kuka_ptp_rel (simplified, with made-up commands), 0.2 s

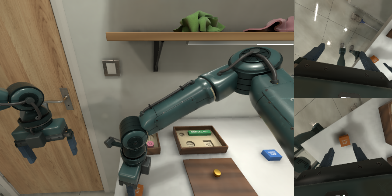R joints 112 19 -119 117 100 -62 28, 352 -41 88, 1 1 -100, 89 -46 0, 58. L joints 122 40 -125 103 -68 73 -128, 457 202 162, -1 0 -100, 0 -100 0, 110. Torso joints 402. Base. Camera 118 -22 509, 86 -21 -46, -24 -97 0

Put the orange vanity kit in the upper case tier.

R: PTP_REL {A1 -0.41, A2 -0.26, A3 -0.25, A4 -0.09, A5 -0.53, A6 0.27, A7 0.33}
L: PTP_REL {A1 0.02, A2 0.09, A3 -0.02, A4 0.05, A5 -0.02, A6 -0.01, A7 -0.03}
